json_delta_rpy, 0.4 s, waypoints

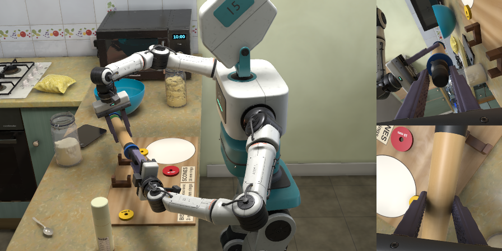R 507 -77 154, -19 -5 -98, 95 25 -20, 43. L 463 102 160, 25 -97 0, 21 5 -98, 37. Base. Camera 413 1594 1074, -8 -88 -47, -99 11 -4

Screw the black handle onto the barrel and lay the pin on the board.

{"right": {"position": {"x": 0.3, "y": -0.9, "z": 2.1}, "rotation": {"roll": 0.0, "pitch": -0.5, "yaw": 0.0}, "grip": 0.26}, "left": {"position": {"x": -0.9, "y": -0.2, "z": 0.2}, "rotation": {"roll": -2.8, "pitch": 10.9, "yaw": -0.3}, "grip": 0.03}}
